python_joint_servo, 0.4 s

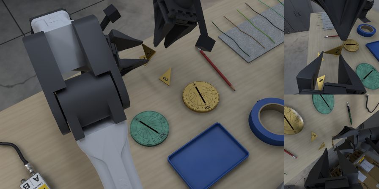R joints 39 24 75 49 83 55, 399 46 146, 32 42 -85, 17 86 48, 26. L joints 8 41 81 65 30 69, 436 79 104, -18 -85 -50, -93 31 -20, 49. Camera 34 326 617, 48 -29 -82, -55 -83 -3
right.servo_j([0.678, 0.424, 1.316, 0.864, 1.444, 0.966])
right.gripper.move(0.026)
left.servo_j([0.136, 0.716, 1.412, 1.129, 0.528, 1.207])
left.gripper.move(0.049)

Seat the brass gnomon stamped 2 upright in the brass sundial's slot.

right.servo_j([0.672, 0.491, 1.287, 0.852, 1.428, 0.975])
left.gripper.move(0.044)
